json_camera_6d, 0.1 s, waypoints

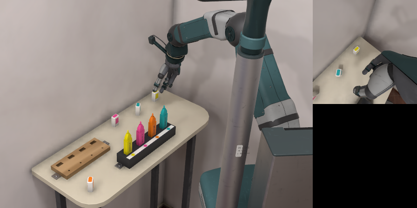R 10 -54 1794, -50 84 20, 44 4 90, 23, tips 15 20 125, 15 73 126, 7 44 74. Base. Camera 1083, 3 -83 -56
{"arm": {"position": [0.010, -0.054, 1.794], "rotation": [-0.747, -0.536, 0.392, 0.439, 0.045, 0.898], "gripper": 0.023, "thumb": [0.015, 0.020, 0.125], "index": [0.015, 0.073, 0.126], "middle": [0.007, 0.044, 0.074]}, "base": [0.000, 0.000, 0.000]}

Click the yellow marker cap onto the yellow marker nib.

{"arm": {"position": [0.009, -0.064, 1.826], "rotation": [-0.393, -0.647, 0.653, 0.663, 0.293, 0.689], "gripper": 0.022, "thumb": [0.015, 0.021, 0.125], "index": [0.015, 0.073, 0.126], "middle": [0.007, 0.044, 0.074]}, "base": [0.000, 0.000, 0.000]}
